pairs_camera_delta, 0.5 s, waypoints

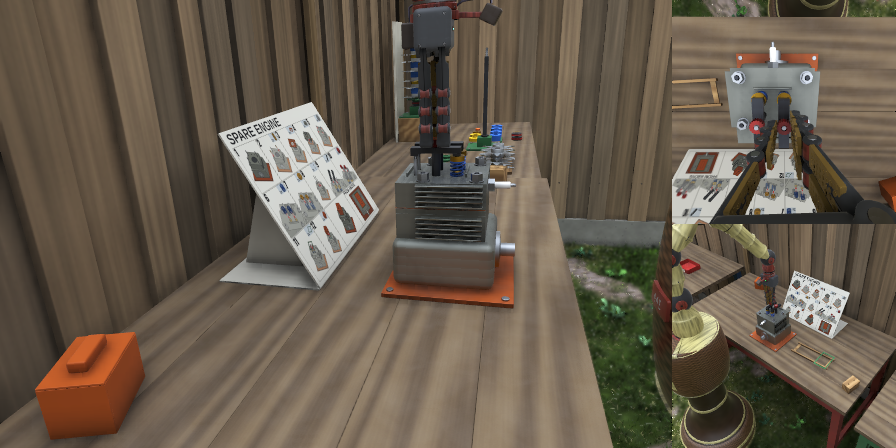R 156 -142 789, 7 94 32, -27 33 -90, 18. Base. Camera 381, -7 -94 -33

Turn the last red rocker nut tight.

position x=+0 y=+0 z=+0 rotation rx=+4.9 ry=+61.7 rz=+21.0 grip=-9 | base forward=+0 left=+0 turn_left=+0.0
